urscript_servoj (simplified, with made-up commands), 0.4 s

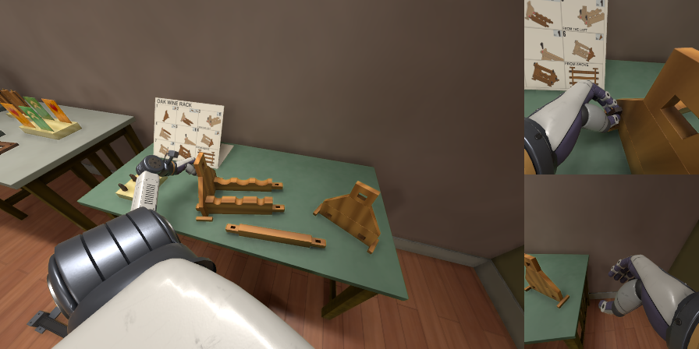R joints 14 45 16 115 74 -74 22, 528 -322 1068, 21 58 -79, 97 1 26, 53, tips 15 12 124, 21 80 126, 4 81 125, -13 81 122, -27 83 109. L joints -12 31 58 88 69 -73 3, 384 620 869, 42 -50 -75, -77 -64 -1, 4, tips 16 -36 124, 24 -55 126, 6 -56 125, -10 -43 56, -22 -42 51. Torso joints 705. Base. Head 40 44. Camera 112 51 1421, 55 46 -69, 64 -77 0
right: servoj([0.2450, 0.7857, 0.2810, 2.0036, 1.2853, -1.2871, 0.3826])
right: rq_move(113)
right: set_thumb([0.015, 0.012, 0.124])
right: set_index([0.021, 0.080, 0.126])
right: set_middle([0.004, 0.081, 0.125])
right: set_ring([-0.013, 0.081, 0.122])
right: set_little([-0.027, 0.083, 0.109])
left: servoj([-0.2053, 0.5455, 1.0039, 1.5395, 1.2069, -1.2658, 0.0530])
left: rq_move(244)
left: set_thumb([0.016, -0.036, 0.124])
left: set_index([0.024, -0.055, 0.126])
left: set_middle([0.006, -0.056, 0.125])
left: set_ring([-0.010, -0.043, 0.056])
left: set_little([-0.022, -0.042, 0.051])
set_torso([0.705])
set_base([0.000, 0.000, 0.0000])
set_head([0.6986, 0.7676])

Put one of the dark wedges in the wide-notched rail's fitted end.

right: servoj([0.2452, 0.7864, 0.2824, 2.0036, 1.2866, -1.2878, 0.3825])
right: set_index([0.021, 0.081, 0.126])
right: set_ring([-0.013, 0.082, 0.122])
right: set_little([-0.027, 0.082, 0.109])
left: servoj([-0.2134, 0.5510, 0.9962, 1.5645, 1.1806, -1.2718, 0.0845])
left: rq_move(215)
left: set_thumb([0.016, -0.030, 0.124])
left: set_index([0.024, -0.063, 0.126])
left: set_middle([0.006, -0.063, 0.125])
left: set_ring([-0.010, -0.042, 0.057])
left: set_little([-0.021, -0.041, 0.051])
set_base([0.000, 0.000, 0.0002])
